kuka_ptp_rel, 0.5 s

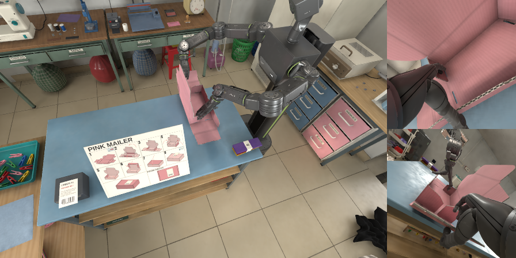R joints 66 50 -74 69 133 -62 -81, 571 -211 904, 5 33 -94, 16 93 34, 24, tips 14 14 90, 13 65 91, 5 37 62, -9 34 56, -18 33 50. L joints 96 28 -119 102 61 -61 92, 525 82 863, -19 -2 -98, -98 -10 19, 81, tips 13 31 89, 17 -110 90, 3 -110 91, -10 -111 87, -26 -105 69. Torso joints 706. Base. Camera 870 713 1777, -21 -50 -84, -95 30 6

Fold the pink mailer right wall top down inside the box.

R: PTP_REL {A1 3.83, A2 -1.90, A3 -1.02, A4 4.80, A5 -3.88, A6 1.50, A7 7.78}
R: GRIP(24.2)
L: PTP_REL {A1 -0.25, A2 0.10, A3 -0.17, A4 0.42, A5 -1.53, A6 0.04, A7 1.00}
L: SET_thumb({thumb_x -1.7, thumb_y -0.7, thumb_z 0.7})
L: SET_ring({ring_x -1.0, ring_y -1.0, ring_z 0.4})
